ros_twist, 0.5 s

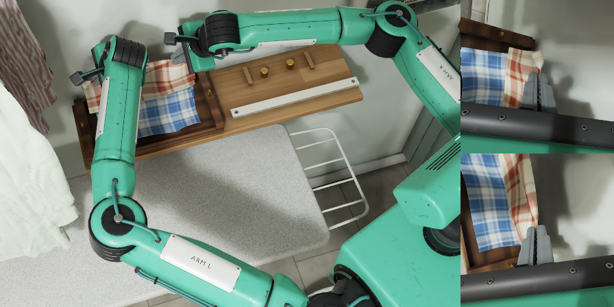R 770 101 1169, 56 26 -79, 82 -29 49, 2. L 831 284 1165, 54 18 -82, 83 -29 48, 2. Base. Camera -41 532 2311, 40 -29 -87, -59 -81 0

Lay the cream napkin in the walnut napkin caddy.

right_twist: {linear: {x: 0.009, y: -0.003, z: -0.124}, angular: {x: -0.03, y: -0.09, z: 0.00}}
right_gripper: {position: 0.003}
left_twist: {linear: {x: 0.007, y: -0.003, z: -0.127}, angular: {x: -0.03, y: -0.10, z: -0.01}}
left_gripper: {position: 0.003}
cmd_vel: {linear: {x: 0.000, y: 0.000}, angular: {z: 0.000}}
